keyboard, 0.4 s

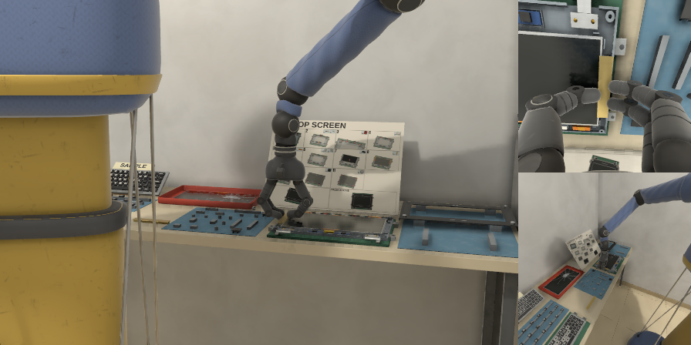R 72 432 1667, 0 100 0, -96 0 27, 10, tips 0 -17 158, 15 15 160, -15 15 159. Base. Camera 442, 0 18 98, 100 0 0

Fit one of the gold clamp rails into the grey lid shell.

> f1 z2 thumb 0 -4 1 index 0 3 1 middle 0 3 0
